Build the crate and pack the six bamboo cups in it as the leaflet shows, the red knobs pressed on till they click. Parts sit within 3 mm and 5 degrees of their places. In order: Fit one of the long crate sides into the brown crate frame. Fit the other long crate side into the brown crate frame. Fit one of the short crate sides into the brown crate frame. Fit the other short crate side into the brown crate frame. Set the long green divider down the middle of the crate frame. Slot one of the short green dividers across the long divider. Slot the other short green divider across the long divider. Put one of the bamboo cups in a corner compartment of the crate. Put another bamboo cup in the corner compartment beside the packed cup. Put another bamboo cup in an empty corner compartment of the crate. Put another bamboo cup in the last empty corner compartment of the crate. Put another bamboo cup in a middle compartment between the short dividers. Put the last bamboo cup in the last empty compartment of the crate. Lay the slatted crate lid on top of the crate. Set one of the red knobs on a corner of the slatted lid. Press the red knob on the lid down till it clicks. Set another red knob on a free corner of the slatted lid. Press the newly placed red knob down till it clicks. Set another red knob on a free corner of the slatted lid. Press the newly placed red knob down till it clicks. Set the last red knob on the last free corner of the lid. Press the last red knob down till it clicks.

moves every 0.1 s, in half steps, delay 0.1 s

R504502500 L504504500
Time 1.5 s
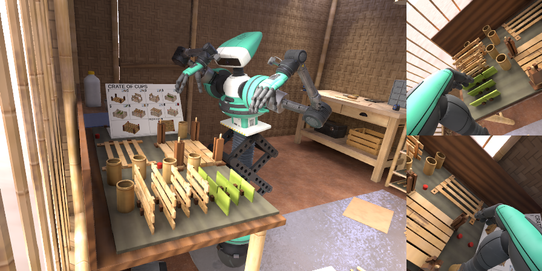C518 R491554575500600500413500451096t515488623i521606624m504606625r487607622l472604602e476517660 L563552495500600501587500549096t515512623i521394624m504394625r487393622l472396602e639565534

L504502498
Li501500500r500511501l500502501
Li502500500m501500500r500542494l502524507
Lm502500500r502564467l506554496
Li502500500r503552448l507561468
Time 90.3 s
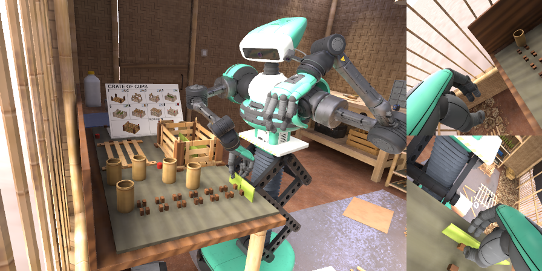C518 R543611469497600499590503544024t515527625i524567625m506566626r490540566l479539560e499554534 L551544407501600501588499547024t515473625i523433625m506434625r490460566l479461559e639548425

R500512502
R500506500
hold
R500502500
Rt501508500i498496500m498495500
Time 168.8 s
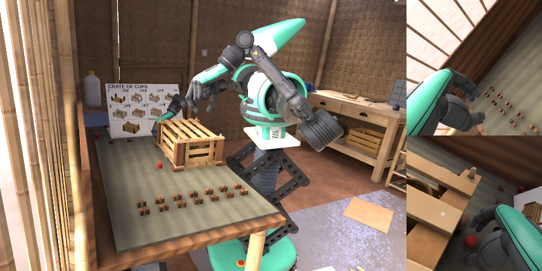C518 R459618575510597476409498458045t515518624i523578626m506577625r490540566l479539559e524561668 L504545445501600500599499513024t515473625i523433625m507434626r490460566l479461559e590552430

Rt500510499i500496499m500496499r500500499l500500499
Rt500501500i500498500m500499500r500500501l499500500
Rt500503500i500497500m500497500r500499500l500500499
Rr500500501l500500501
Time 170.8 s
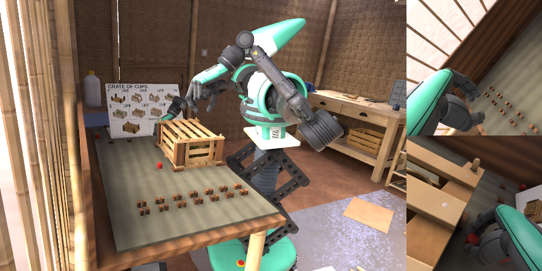C518 R459620575509596476409498458014t515532624i523559625m506562625r490540559l479540554e524562667 L504545445501600500599499513024t515473625i523433625m507434626r490460566l479461559e590552430

R500462500
R500426500i499495498r499501499l500501499
R502394500e496458508
R508374496500496500500t501512496i499494498m500493497r500501499l500501499e492452504
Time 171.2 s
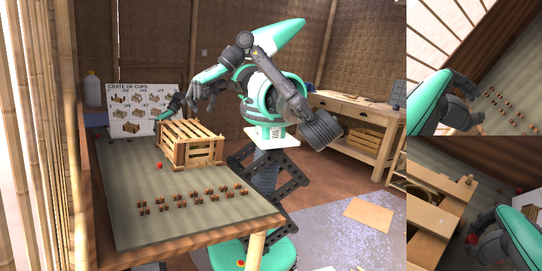C518 R459611575509597475409498458014t515532624i523559625m506562625r490541557l478541552e525560668 L504545445501600500599499513024t515473625i523433625m507434626r490460566l479461559e590552430

R515368489500492500500r500502499
R533374472500486498500t501514496i499493498m499492497
R550384457500478498500t501516495
R571406440500468500500t501517494i499492497m499491496
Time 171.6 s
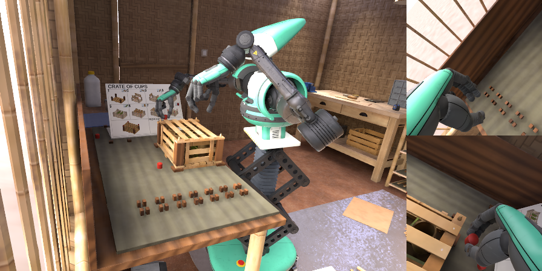C518 R462584573510597476411498454014t515532624i523559625m506562625r490543556l478542551e523551669 L504545445501600500599499513024t515473625i523433625m507434626r490460566l479461559e590552430

R588428427500460500500t501518494i499491497m500490496
R598456419500456500500e462484466
R603478414500454498500
R607496412500454498500
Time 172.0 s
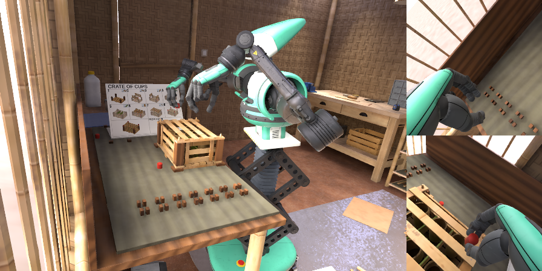C518 R480568559516597480427498432013t515532624i524559625m506561625r490543556l478542551e516547663 L504545445501600500599499513024t515473625i523433625m507434626r490460566l479461559e590552430

R607506412500452498500
R607516412500452500500
R607522412498454500500e454506420
R607524412498454498500e455506410
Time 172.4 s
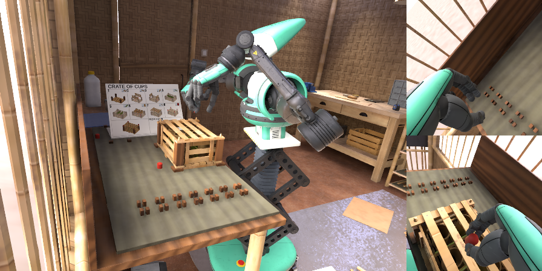C518 R503568541522597487454499411013t515532624i524559625m506561625r490543556l478542551e506549650 L504545445501600500599499513024t515473625i523433625m507434626r490460566l479461559e590552430

R604526416498456498500e461508404
R586540429500462500500
R563552448500472500500
R534552470498484498500
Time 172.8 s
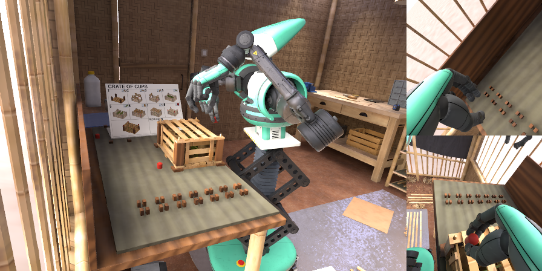C518 R524574524525597495484499401013t515532624i524559625m506561625r490543556l478542551e498551632 L504545445501600500599499513024t515473625i523433625m507434626r490460566l479461559e590552430

R513538489
R502522500498500500500
hold
hold
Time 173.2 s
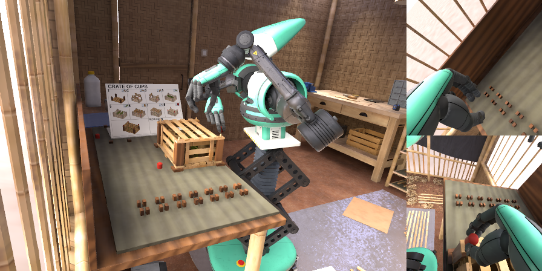C518 R529582520526596496491498400013t515532624i524559625m506561625r490543556l478542551e498555627 L504545445501600500599499513024t515473625i523433625m507434626r490460566l479461559e590552430

hold
R500502500500500502500
R502504500500500508500
R502506498501500512500
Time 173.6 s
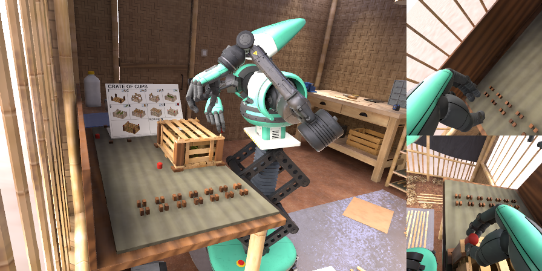C518 R528582520525597496491498400013t515532624i524559625m506561625r490543556l478542551e498555628 L504545445501600500599499513024t515473625i523433625m507434626r490460566l479461559e590552430

R502508498501500514500
R502508500501500510500
R502512500
R500514500
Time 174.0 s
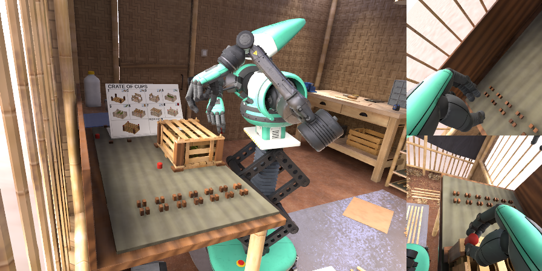C518 R529583520517598496491498400013t515532624i524559625m506561625r490543556l478542551e497554626 L504545445501600500599499513024t515473625i523433625m507434626r490460566l479461559e590552430

R500514500
R500514500
R500514500
R500512500
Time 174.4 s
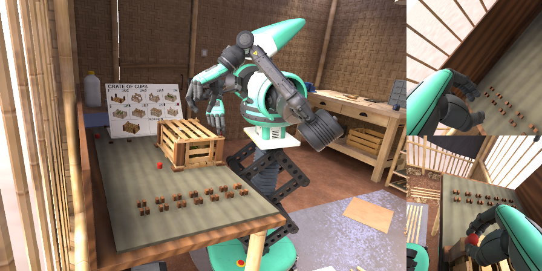C518 R529586520517598496491498400013t515532624i524559625m506561625r490543556l478542551e497555626 L504545445501600500599499513024t515473625i523433625m507434626r490460566l479461559e590552430

R500508500
hold
hold
Rt501512496i499495498m500493497
R500502500t500503499i500499499m500498499
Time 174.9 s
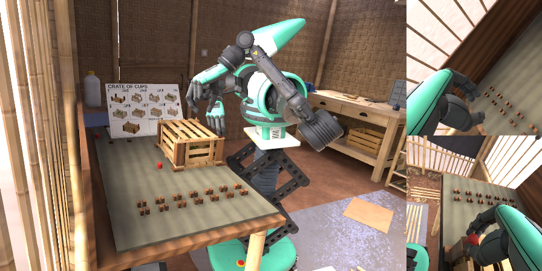C518 R529587520517598496491498400013t515532624i524558625m506561625r490543556l478542551e498556627 L504545445501600500599499513024t515473625i523433625m507434626r490460566l479461559e590552430

Rt500499500i500501500m500501500
R500500500t500499500i500502500m500502500
Rt500499500i500502500m500502500
R500498500t500498500i500503500m500502500
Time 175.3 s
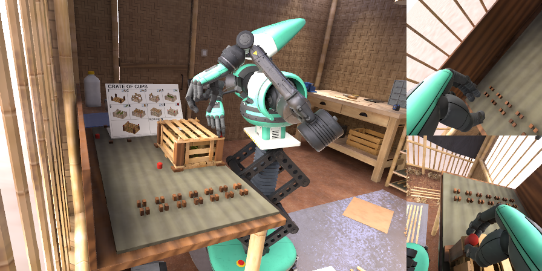C518 R529587520517598496491498400016t515530624i524560625m506563625r490543556l478542551e498556627 L504545445501600500599499513024t515473625i523433625m507434626r490460566l479461559e590552430

R500490502t500494500i500508500m500506500r500499502l500499501
R500478500500500502500t500494500r500496504l501498505
R500472494500500506500t500496500r500499505l500499503
R499472486503500510500r500499503l501498506
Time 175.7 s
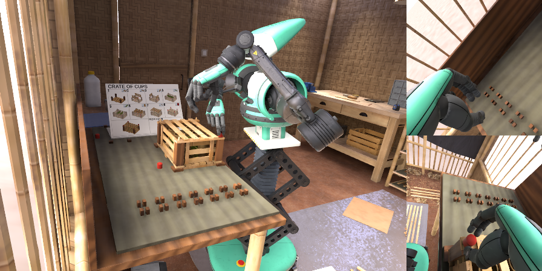C518 R528584520517599496491498400027t515525624i524567625m506568625r490542558l478541552e497555626 L504545445501600500599499513024t515473625i523433625m507434626r490460566l479461559e590552430

R499484476505500518500r500501504
R498498468505500522500i499501501
R496510472505500518500r500501503l500500502
R497516484503500512500r500500502e497482478
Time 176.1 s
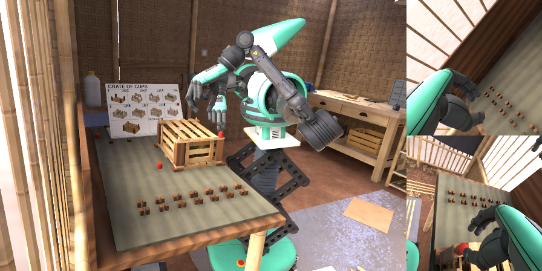C518 R528581516505600499491499400030t515524624i524569625m506569625r490541563l479539558e495549618 L504545445501600500599499513024t515473625i523433625m507434626r490460566l479461559e590552430

R500520496
R500520500r500499501
R500526502r500499501
R500532500t501500501
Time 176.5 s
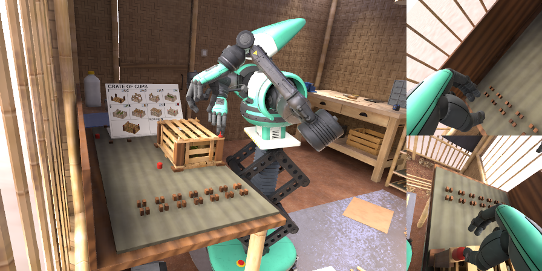C518 R527582514500600500491500400030t515524624i524569626m506569625r490541565l478539559e495547615 L504544445501600500599499513024t515473625i523433625m507434626r490460566l479461559e590552430

R500532500
Rr500500501
Rt502501502
hold
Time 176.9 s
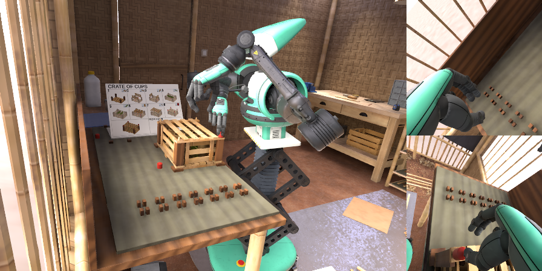C518 R527583514500600501491501400030t514524623i524569626m506569625r490540566l478539559e495547615 L504544445501600500599499513024t515473625i523433625m507434626r490460566l479461559e590552430

R498530500
R498514500t503500502
R498496500
R496478502
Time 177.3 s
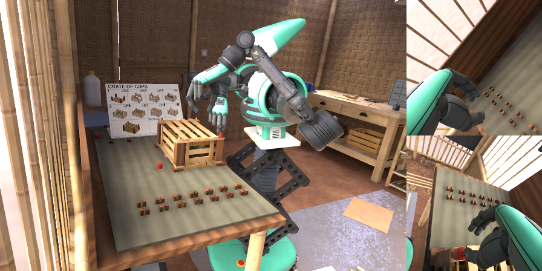C518 R527582514500600502491502400030t514525625i524569626m506569625r490540566l478539559e495547615 L504545445501600500599499513024t515473625i523433625m507434626r490460566l479461559e590552430

R491464511496502500500t501500500
R470466536496506500500t499500499
R445476561498512500500
R421490584500516500500t499500499
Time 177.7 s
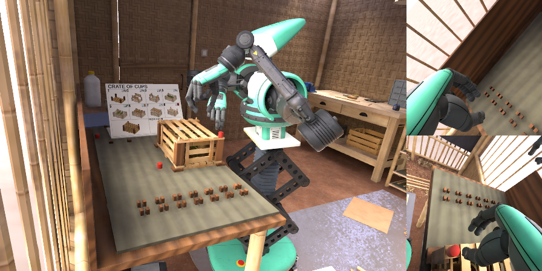C518 R524576516500600500489500401030t516525626i524569626m506569625r490540566l478539559e495545619 L504545445501600500599499513024t515473625i523433625m507434626r490460566l479461559e590552430

R407502595500518500500e530502615
R403510601500520500500e542504616
R403510601500520500500e550506607
R405510601500518500500e555504595
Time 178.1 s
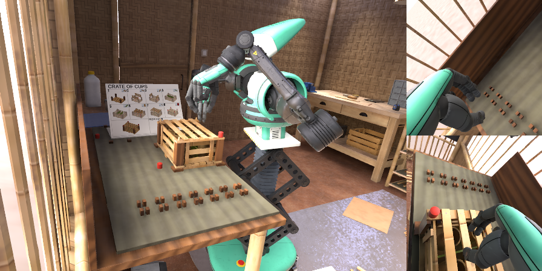C518 R506576535500600499476499403030t515525625i524569626m506569625r490540566l478539559e501547642 L504545445501600500599499513024t515473625i523433625m507434626r490460566l479461559e589552430

R403510601500520500500
R403510599500520500500
R403512599500520500500
R403518599502518500500
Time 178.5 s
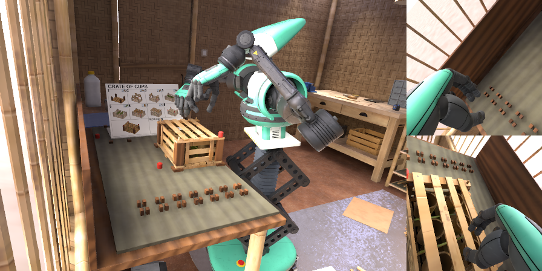C518 R486577556500600499463499407030t515525625i524569626m506569625r490540566l478539559e513548660 L504545445501600500599499513024t515473625i523433625m507434626r490460566l479461559e590552430

R405526599502518502500
R409542595500518502500
R415562589500518500500e529502524
R426584578500516500500e521510515
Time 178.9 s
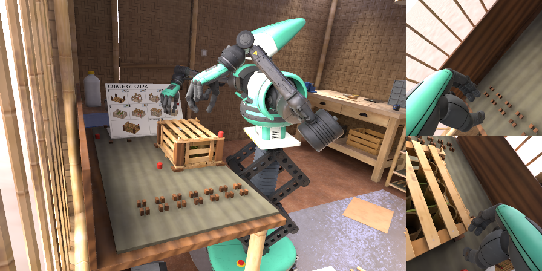C518 R466582577500600499451499413030t515525625i524569626m506569625r490540566l478539559e522550669 L504545445501600500599499513024t515473625i523433625m507434626r490460566l479461559e590552430

R439600563500512502500e514520507
R460608542500508502500e508524502
R477598523500506502500
R492574508
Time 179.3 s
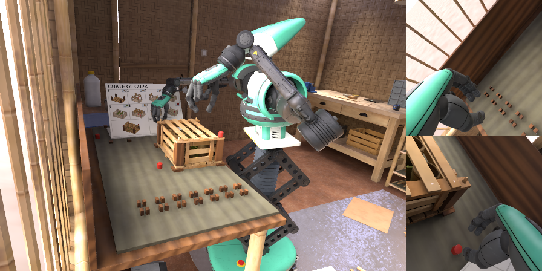C518 R453602591500600498443499418030t515525625i524569626m506569625r490540566l478539559e526553671 L504544445501600500599499513024t515473625i523433625m507434626r490460566l479461559e590552430

R498548502
R500524498
hold
hold
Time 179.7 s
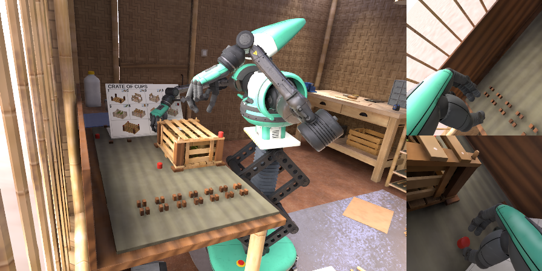C518 R452613592499600498442498418030t515525625i524569626m506569625r490540566l478539559e526556670 L504545445501600500599499513024t515473625i523433625m507434626r490460566l479461559e590552430

hold
R500504500t500496500i500504500m500504500
R500508500
R500510500
R502512500
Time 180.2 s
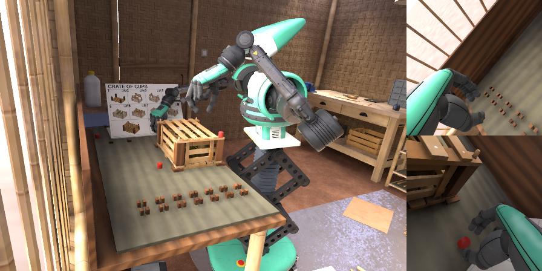C518 R452613592499600498442498418036t515522625i524572626m506572625r490540566l478539559e526556670 L504545445501600500599499513024t515473625i523433625m507434626r490460566l479461559e590552430

R502518500t500499500
R500524500
R500528500
R500528500
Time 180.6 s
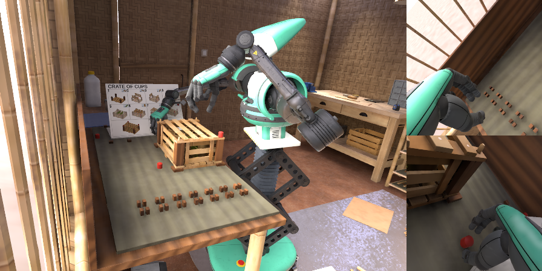C518 R452616592499600498442498418038t515520625i524573626m506573625r490540566l478539559e526557670 L504545445501600500599499513024t515473625i523433625m507434626r490460566l479461559e590552430

R500520500
hold
hold
hold
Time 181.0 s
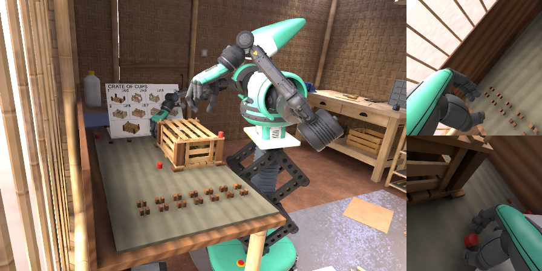C518 R452620592499600498442498418038t515520625i524573626m506573625r490540566l478539559e525559669 L504545445501600500599499513024t515473625i523433625m507434626r490460566l479461559e590552430

Rt500506500i500493500m500494500
Rt500512500i500487500m500489500
Rt500513500i500488500m500488500
Rt500504499i500497499m500498499r500500499
Rt501510497i499495498m500496498r500500498l501500499
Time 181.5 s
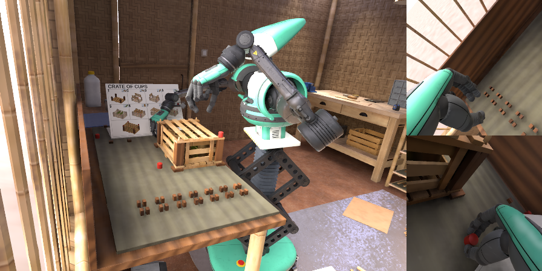C518 R452620592499600498442498418017t515531625i524562626m506563626r490540566l478539559e525559669 L504545445501600500599499513024t515473625i523433625m507434626r490460566l479461559e590552430

Rt501516494i499491497m499493497r500500497l501500497
Rt502519494i499489497m499491497r500500497
Rr500500497l501500497
Rt501516495i498491497m500492497r500500497l501500498
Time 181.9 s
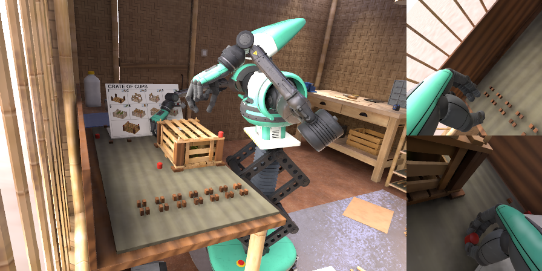C518 R452620592499600498442498418013t516534623i524561625m505562624r490540563l479539557e525559669 L504545445501600500599499513024t515473625i523433625m507434626r490460566l479461559e590552430

Rr500500497l500500498
Rr500500497l500500498
hold
Rr500501497l500501498
R502494500
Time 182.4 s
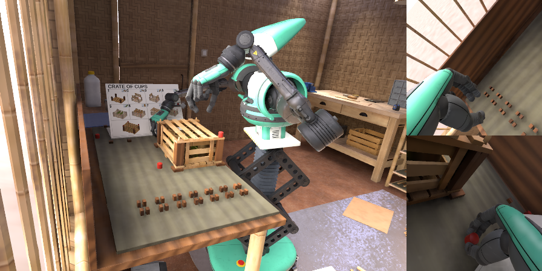C518 R452620592499600498442498418013t516534624i524561625m505562624r490540559l479539554e525559669 L504545445501600500599499513024t515473625i523433625m507434626r490460566l479461559e590552430

R502480500
R508454500500496500500r499501499l500501499
R518424497500488500500
R534404492500478500500
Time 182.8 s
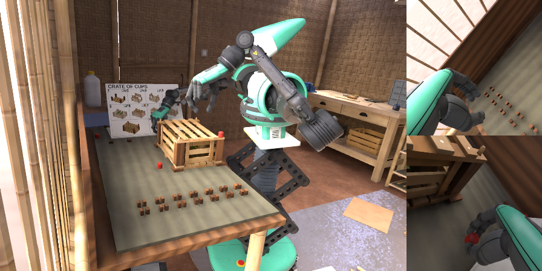C518 R453613592499600498444498417013t516534624i524561625m505562624r490541557l478541552e526557670 L504545445501600500599499513024t515473625i523433625m507434626r490460566l479461559e590552430

R553398487500466500500t500516495r500501499l500501499
R573404482500454498500
R589414479500446498500e511470511
R601426476500438498500
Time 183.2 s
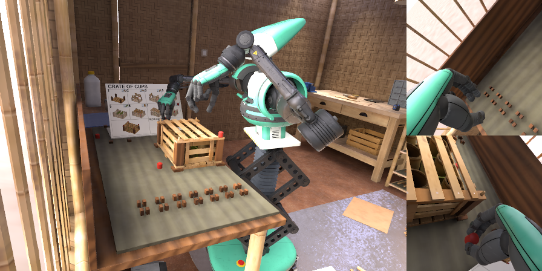C518 R465592589499600498468498405013t515534624i524561625m505562625r490542556l478542551e529552673 L504545445501600500599499513024t515473625i523433625m507434626r490460566l479461559e590552430

R609438476500432498500
R611450476500432498500m500491496
R607458476500434498500
R593476479500442498500
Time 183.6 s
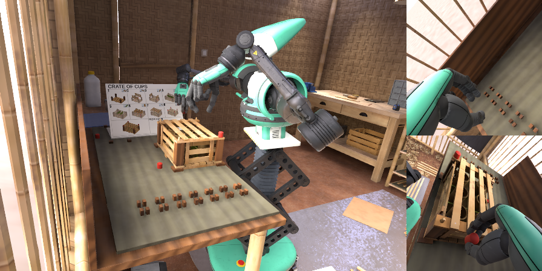C518 R487579584499600498514499401013t515534624i524561625m505562625r490542556l478542551e530548674 L504545445501600500599499513024t515473625i523433625m507434626r490460566l479461559e590552430

R571504484500456498500
R545524489500472498500
R522530495500486498500
R508524498500494498500
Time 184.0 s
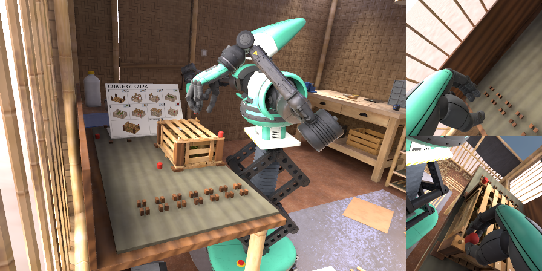C518 R500580581500600499541499409013t515534624i524561625m505562624r490542556l478542551e528549673 L504545445501600500599499513024t515473625i523433625m507434626r490460566l479461559e590552430

R502514500
hold
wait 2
R500504500
R500506502500500498500
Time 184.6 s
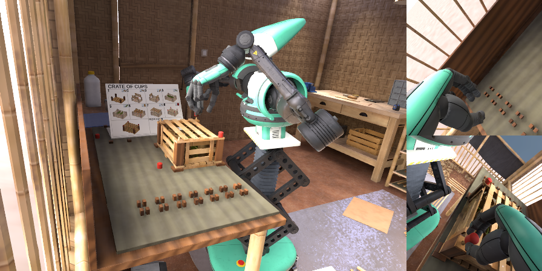C518 R501582581501600499542498409013t515534624i524561625m505562624r490542556l478542551e528550673 L504545445501600500599499513024t515473625i523433625m507434626r490460566l479461559e590552430

R500508502
R500508502498500496500
R500510502t499515495
R500512502
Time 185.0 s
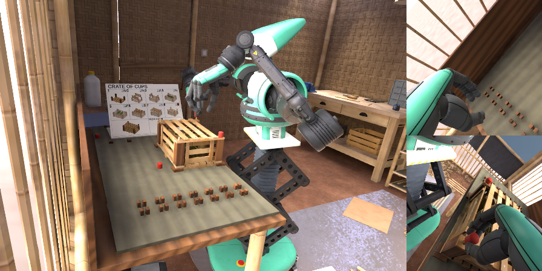C518 R501583581502600498542497409013t515534624i524561625m505562624r490542556l478542551e529550673 L504545445501600500599499513024t515473625i523433625m507434626r490460566l479461559e590552430

R500512500
R500514500e500494500
R500514500
R500514500
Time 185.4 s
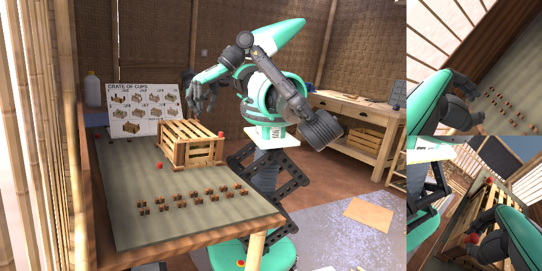C518 R501585581503600498542496409013t515534624i524560625m505562624r490542556l478542551e529550673 L504545445501600500599499513024t515473625i523433625m507434626r490460566l479461559e590552430

R500512500
R500508500
hold
hold
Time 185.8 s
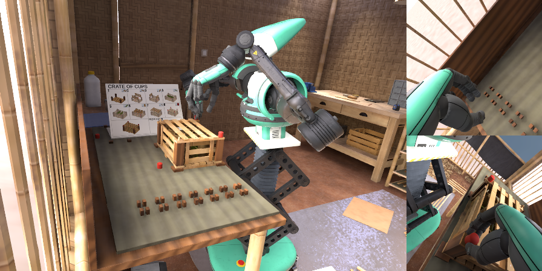C518 R501587581503600498542496409013t515534624i524560625m505562624r490542556l478542551e529551673 L504545445501600500599499513024t515473625i523433625m507434626r490460566l479461559e590552430

Rt500514495i498492497
R500500500t500506498i499497499m500496498
Rt500499500i500501500m500501500
hold
R500500500t500499500i500502500m500502500
